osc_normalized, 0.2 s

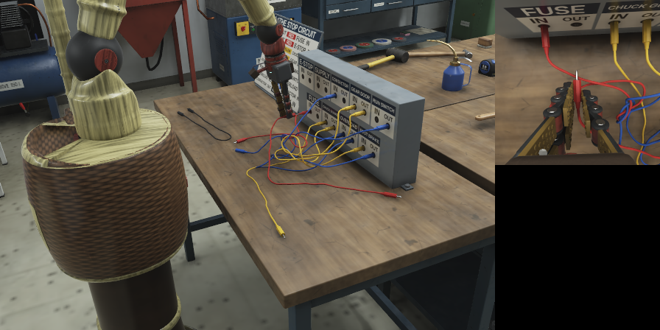R 607 168 103, 18 -1 -98, -2 -100 0, 11. Base. Camera -38 -1174 716, 30 83 -47, 92 -38 -7

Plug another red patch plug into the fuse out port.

[0.222, 0.008, -0.099, 0.000, 0.000, 0.000, 1.00, 0.000, 0.000, 0.000]
